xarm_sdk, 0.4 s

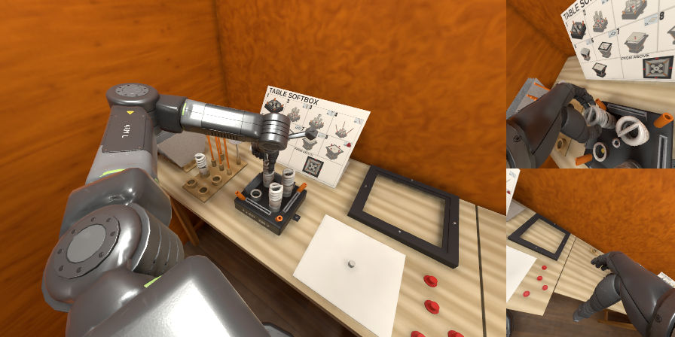R 392 -257 1212, 0 0 -100, 100 0 0, 96, tips 15 -12 123, 21 106 124, 4 106 125, -13 107 122, -28 104 102. L 434 387 949, 0 0 -100, -58 -81 0, 38, tips 15 -18 124, 24 -71 125, 6 -71 125, -10 -40 66, -22 -39 59. Base. Head 46 42. Camera 65 61 1399, 49 53 -69, 72 -69 -2
right.set_servo_cartesian([392.0, -256.6, 1212.2, -179.8, -0.1, 89.9])
right.set_gripper_position(850)
right.move_thumb(14.9, -12.0, 123.1)
right.move_index(21.1, 105.6, 124.2)
right.move_middle(3.9, 106.3, 125.3)
right.move_ring(-12.5, 106.7, 121.6)
right.move_little(-28.1, 104.4, 102.2)
left.set_servo_cartesian([433.9, 387.2, 949.5, -179.8, 0.1, -35.6])
left.set_gripper_position(335)
left.move_thumb(15.0, -18.5, 124.2)
left.move_index(24.0, -71.4, 125.2)
left.move_middle(6.4, -71.2, 125.5)
left.move_ring(-9.7, -40.3, 65.7)
left.move_little(-21.6, -39.4, 59.0)
base.move(0.0, 0.0, 0.0)
head.move(46.4, 42.4)

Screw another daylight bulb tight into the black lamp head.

right.set_servo_cartesian([392.2, -257.0, 1212.0, -179.8, -0.1, 90.0])
left.set_servo_cartesian([433.6, 387.0, 948.7, -180.0, 0.2, -63.2])
left.set_gripper_position(177)
left.move_thumb(16.1, -39.1, 120.0)
left.move_index(22.8, -64.5, 123.2)
left.move_middle(6.4, -63.4, 122.6)
left.move_ring(-9.7, -40.3, 62.7)
left.move_little(-20.4, -39.4, 55.7)
base.move(-0.1, 0.1, 0.0)
